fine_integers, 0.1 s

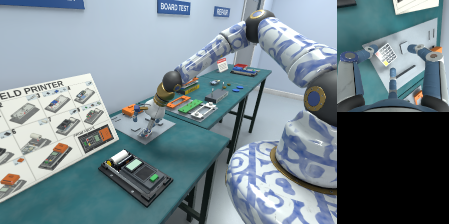R 591 -167 54, 50 0 -86, 43 -87 25, 75, tips 0 -45 147, 39 23 147, -39 23 147. Base. Camera 243 422 469, 33 -83 -45, -92 -38 2
59122,-16709,5422,28114,7436,7583,7472,0,-4530,14687,3901,2282,14690,-3940,2292,14661,0,0,0

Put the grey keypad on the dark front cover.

59730,-16792,4382,28028,7342,7611,7507,0,-4528,14692,3962,2272,14709,-3920,2300,14661,5,7,1
